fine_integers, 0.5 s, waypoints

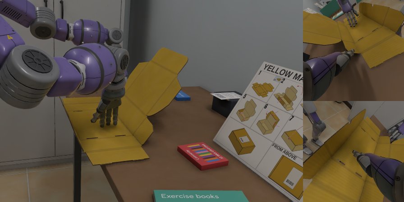R 474 -154 788, 13 -40 -91, 5 92 -40, 33, tips 56 104 74, 26 144 96, 3 159 95, -17 145 98. L 587 270 789, -3 24 -97, -12 96 24, 28, tips 56 -104 74, 27 -143 97, 4 -150 107, -18 -145 97. Base. Camera 233 -993 1172, 37 88 -31, 93 -36 8
47411,-15412,78820,364,29421,-6119,3261,5552,10399,7443,2643,14433,9626,318,15889,9476,-1722,14461,9773,58739,27010,78904,1905,-30933,-3743,2794,5573,-10364,7444,2709,-14341,9709,399,-14975,10663,-1767,-14498,9743,0,0,0

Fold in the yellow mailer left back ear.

47122,-16246,77784,340,29435,-6413,1854,5622,10350,7460,2685,14289,9724,523,15002,10549,-1718,14463,9770,54062,25553,81278,2175,-30765,-4737,2760,5603,-10360,7398,2733,-14368,9653,399,-15316,10218,-1793,-14489,9780,-9,2,0
